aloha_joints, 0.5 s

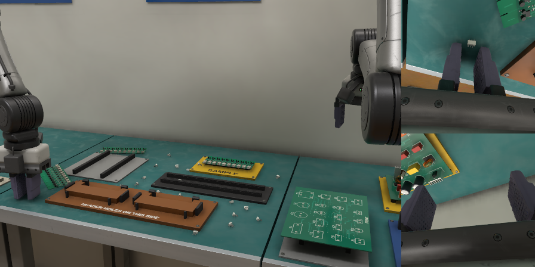R joints -31 4 -3 138 -1 -99 20, 215 -239 953, 13 -4 -99, 26 97 0, 94. L joints -21 74 -84 105 -23 -32 -59, -81 445 815, -5 -1 -100, 23 -97 0, 20. Torso joints 540. Base. Camera -724 -172 1186, 91 31 -28, 32 -95 0
[-0.359, 1.299, -1.461, 1.837, -0.396, -0.554, -1.033, 0.21, -0.545, 0.074, -0.050, 2.404, -0.011, -1.733, 0.345, 1.00, 0.540, 0.000, 0.000, 0.000]

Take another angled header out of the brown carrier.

[-0.389, 1.344, -1.456, 1.965, -0.463, -0.666, -1.028, 0.01, -0.544, 0.075, -0.049, 2.404, -0.010, -1.733, 0.345, 1.00, 0.540, 0.000, 0.000, 0.000]
